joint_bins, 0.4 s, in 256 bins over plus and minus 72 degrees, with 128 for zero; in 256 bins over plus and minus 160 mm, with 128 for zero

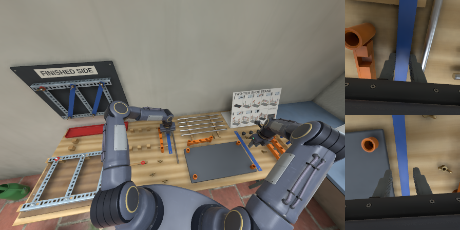R joints 21 51 -10 70 -13 51 -40, 537 -446 879, 0 0 -100, 35 -94 0, 38. L joints 18 68 33 81 -67 57 65, 546 153 819, 0 0 -100, 35 -94 0, 24. Torso joints 580. Base. Camera 52 15 1593, 67 14 -73, 20 -98 0

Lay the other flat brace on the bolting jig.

128 129 128 126 128 128 128 77 127 119 132 131 134 135 125 0 128 128 128 128
